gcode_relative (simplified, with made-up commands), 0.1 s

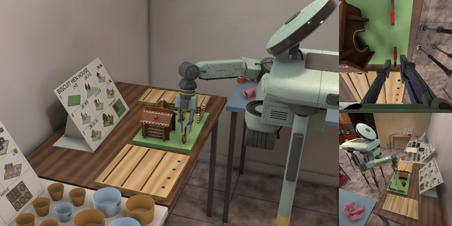R 550 -96 87, -1 17 -98, -100 -3 0, 22. Base. Camera 116 1370 926, 29 -85 -45, -95 -33 1

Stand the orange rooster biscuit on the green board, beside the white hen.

G91 G1 X-12.6 Y0.4 Z17.5 A-1.6 B-0.2 C0.0 S61.8
